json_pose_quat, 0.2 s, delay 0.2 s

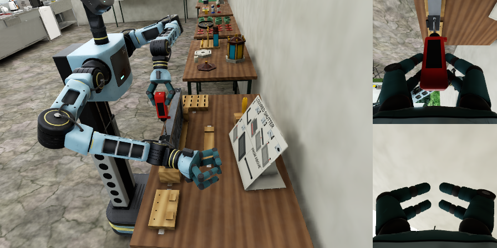R 571 -538 389, 94 -34 0, 34 94 0, 13, tips 19 -15 109, 19 15 109, -19 15 109, -19 -15 109. L 329 -193 422, 0 -53 -85, 100 0 0, 35, tips 19 24 130, 19 -27 131, -19 -26 130, -19 26 130. Base. Camera 548 -986 892, -12 80 -59, 99 10 -8
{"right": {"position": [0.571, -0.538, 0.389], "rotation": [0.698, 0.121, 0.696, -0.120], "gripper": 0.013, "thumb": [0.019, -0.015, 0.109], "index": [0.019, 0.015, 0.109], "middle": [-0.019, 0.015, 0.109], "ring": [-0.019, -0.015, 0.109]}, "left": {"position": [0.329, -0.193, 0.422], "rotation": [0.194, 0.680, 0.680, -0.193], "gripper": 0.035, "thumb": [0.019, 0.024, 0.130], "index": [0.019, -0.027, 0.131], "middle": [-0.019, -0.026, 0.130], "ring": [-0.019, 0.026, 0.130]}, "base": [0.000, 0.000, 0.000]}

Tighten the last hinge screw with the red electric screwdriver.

{"right": {"ring": [-0.019, -0.015, 0.108]}, "left": {"position": [0.329, -0.194, 0.440], "rotation": [0.199, 0.653, 0.707, -0.185], "gripper": 0.021, "thumb": [0.018, 0.006, 0.124], "index": [0.019, 0.007, 0.117], "middle": [-0.019, 0.007, 0.116], "ring": [-0.019, -0.008, 0.115]}}
